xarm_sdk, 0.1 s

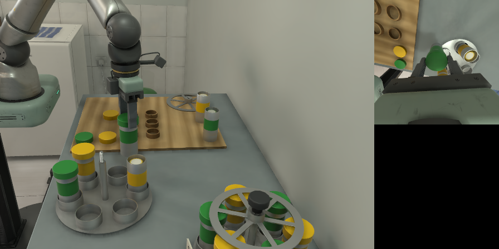R 436 -401 1015, 1 0 -100, 36 -93 0, 54. Base. Camera 469 -1188 1414, 14 87 -47, 99 -13 5
arm.set_servo_cartesian([436.2, -400.9, 1014.9, 179.8, -0.4, 20.8])
arm.set_gripper_position(417)
base.move(0.0, 0.0, 0.0)

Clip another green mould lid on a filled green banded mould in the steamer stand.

arm.set_servo_cartesian([412.5, -438.4, 1009.8, 179.7, -0.3, 20.8])
arm.set_gripper_position(340)
